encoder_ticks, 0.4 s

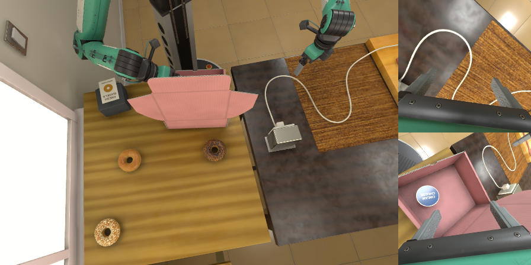R joints -16 30 13 137 67 -90 76, 377 -259 1091, 28 58 -76, 70 42 58, 98. L joints 46 37 -55 97 57 -98 47, 580 216 1029, 0 0 -100, 0 100 0, 110. Torso joints 856. Base. Camera 778 -418 1782, -28 14 -95, 58 81 -5
1868,2393,2198,3602,2812,1019,2907,98,2573,2465,1423,3157,2695,928,2588,110,856,0,0,2048

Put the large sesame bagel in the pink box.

1691,2372,2432,3538,2966,1024,2759,105,2574,2464,1423,3155,2695,928,2587,110,856,0,0,2048
